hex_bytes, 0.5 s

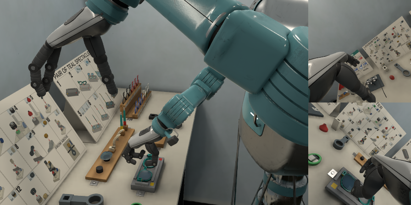R -37 550 759, 0 100 0, -98 0 21, 15, tips 17 26 106, 17 68 108, 6 43 74. L -129 183 476, 0 100 0, 100 0 -3, 96, tips 15 12 123, 21 -106 124, 4 -106 125. Base. Camera 1361, 0 41 91, 100 -1 0

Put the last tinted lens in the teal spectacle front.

5D1CC780C800800800B3D7EC7968067F6875800800800800800800800800800800000800800800800800800800800800800800800
